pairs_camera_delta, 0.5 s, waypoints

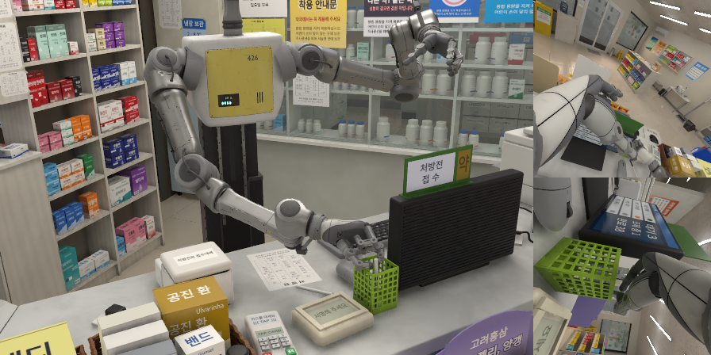R 246 200 1216, 43 62 -65, 90 -34 27, 0, tips 18 41 122, 19 62 123, 7 48 69, -11 46 62. L 426 -306 1406, -58 66 -48, -76 -23 61, 104, tips 9 10 133, 25 -112 135, 7 -113 135, -11 -113 131. Camera 732, -4 -94 -34

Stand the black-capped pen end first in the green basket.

R: position x=+0 y=+0 z=+0 grip=+4 thumb thumb_x=-1 thumb_y=-6 thumb_z=+0 index index_x=-1 index_y=+3 index_z=+0 middle middle_x=+0 middle_y=-2 middle_z=+9 ring ring_x=+0 ring_y=-3 ring_z=+9 | L: position x=+0 y=+0 z=+0 rotation rx=+0.0 ry=+0.0 rz=+0.0
